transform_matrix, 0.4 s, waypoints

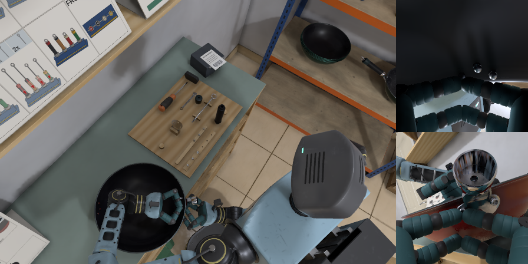R 263 196 62, 58 75 31, 81 -49 -31, 0, tips 19 -7 109, 19 8 109, -19 6 110, -19 -7 114. L 260 185 99, -60 -78 -18, 77 -62 14, 0, tips 19 6 108, 19 -7 110, -19 -4 108, -19 5 108. Base. Camera 105 348 1090, 32 -34 -88, -60 -80 9
right matrix: 0.082 0.810 0.580 0.263 -0.436 -0.495 0.752 0.196 0.896 -0.314 0.313 0.062; gripper: 0.000; thumb: 0.019 -0.007 0.109; index: 0.019 0.008 0.109; middle: -0.019 0.006 0.110; ring: -0.019 -0.007 0.114
left matrix: 0.220 0.770 -0.599 0.260 0.051 -0.622 -0.781 0.185 -0.974 0.142 -0.176 0.099; gripper: 0.000; thumb: 0.019 0.006 0.108; index: 0.019 -0.007 0.110; middle: -0.019 -0.004 0.108; ring: -0.019 0.005 0.108
base: 0.000 0.000 0.000

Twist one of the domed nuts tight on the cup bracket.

right matrix: 0.086 0.816 0.572 0.263 -0.434 -0.486 0.759 0.196 0.897 -0.313 0.312 0.062; gripper: 0.001; thumb: 0.019 -0.004 0.107; index: 0.019 0.002 0.105; middle: -0.019 0.004 0.109; ring: -0.019 -0.004 0.112
left matrix: 0.467 0.574 -0.672 0.253 -0.215 -0.664 -0.717 0.190 -0.858 0.479 -0.187 0.096; thumb: 0.019 -0.011 0.093; index: 0.019 0.017 0.076; middle: -0.019 0.018 0.081; ring: -0.019 -0.017 0.081
base: 0.000 0.001 0.000
